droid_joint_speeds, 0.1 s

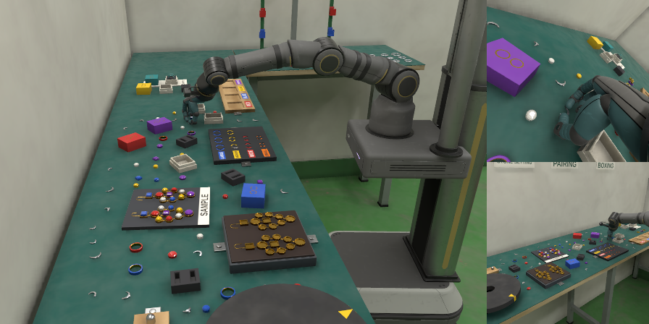R joints -19 62 -17 41 -20 59 83, 696 55 -2, 15 9 -99, 53 -85 0, 5, tips 15 26 90, 15 50 92, 6 37 56. Torso joints 396. Base. Camera 496 1337 504, 2 -90 -45, -100 -2 0

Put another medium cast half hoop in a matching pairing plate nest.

[0.00, -0.07, 0.00, 0.02, 0.00, 0.04, -0.03, 1.00, 0.000, 0.000, 0.000, 0.000, 0.000, 0.000, 0.000, 0.000, 0.000, 0.000, 0.000, 0.000, 0.00]
